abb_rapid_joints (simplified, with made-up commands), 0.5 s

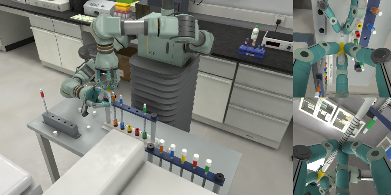R joints 45 27 -37 87 -72 67 5, 537 -4 221, 2 100 4, -100 2 2, 4, tips 0 -14 147, 6 4 146, -6 5 147. L joints 120 6 -107 68 -93 109 -124, 542 6 311, 1 0 -100, -83 -56 -1, 8, tips 0 11 146, 11 -6 146, -11 -6 146. Torso joints 337. Base. Camera 1181 557 831, -71 -42 -57, -51 86 1
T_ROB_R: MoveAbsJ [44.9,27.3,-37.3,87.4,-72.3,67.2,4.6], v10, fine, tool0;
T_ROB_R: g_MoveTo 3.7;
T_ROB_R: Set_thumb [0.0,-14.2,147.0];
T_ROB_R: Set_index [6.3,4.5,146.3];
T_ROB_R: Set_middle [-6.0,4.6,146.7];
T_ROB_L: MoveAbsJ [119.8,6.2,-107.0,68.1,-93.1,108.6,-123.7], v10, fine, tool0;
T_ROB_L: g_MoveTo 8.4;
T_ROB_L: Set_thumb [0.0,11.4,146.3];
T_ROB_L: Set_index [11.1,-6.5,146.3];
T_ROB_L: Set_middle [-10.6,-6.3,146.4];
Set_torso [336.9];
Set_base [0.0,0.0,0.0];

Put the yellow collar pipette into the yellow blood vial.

T_ROB_R: g_MoveTo 24.2;
T_ROB_R: Set_thumb [0.0,-21.1,146.6];
T_ROB_R: Set_index [17.4,9.5,146.2];
T_ROB_R: Set_middle [-18.1,10.2,147.0];
T_ROB_L: g_MoveTo 0.0;
T_ROB_L: Set_thumb [0.0,3.6,142.4];
T_ROB_L: Set_index [0.7,-0.2,140.4];
T_ROB_L: Set_middle [-0.5,-0.8,140.5];
